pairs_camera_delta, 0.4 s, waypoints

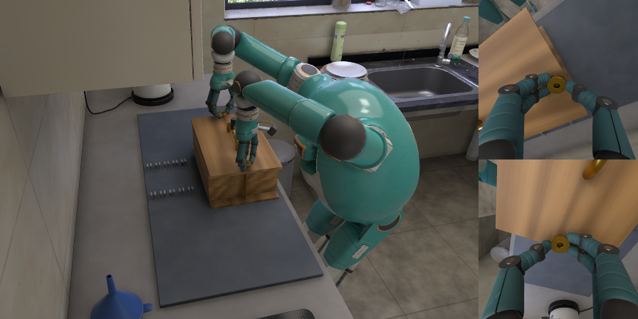R -55 -160 1422, -2 83 56, -80 32 -51, 21, tips 0 -18 145, 12 20 146, -12 19 146. L 17 8 1179, -2 82 57, -32 53 -78, 20, tips 0 19 145, 12 -19 146, -12 -19 146. Base. Camera 828, 2 -82 -57

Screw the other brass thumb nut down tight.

R: position x=+0 y=+1 z=-2 rotation rx=-1.3 ry=+42.5 rz=+28.4 grip=-15 thumb thumb_x=+0 thumb_y=+14 thumb_z=-6 index index_x=+0 index_y=-12 index_z=-3 middle middle_x=+0 middle_y=-10 middle_z=-4 | L: position x=-2 y=-1 z=+1 rotation rx=-1.0 ry=+42.2 rz=+29.0 grip=-15 thumb thumb_x=+0 thumb_y=-13 thumb_z=-5 index index_x=+0 index_y=+12 index_z=-4 middle middle_x=+0 middle_y=+10 middle_z=-3 | base forward=+0 left=+0 turn_left=+0.0
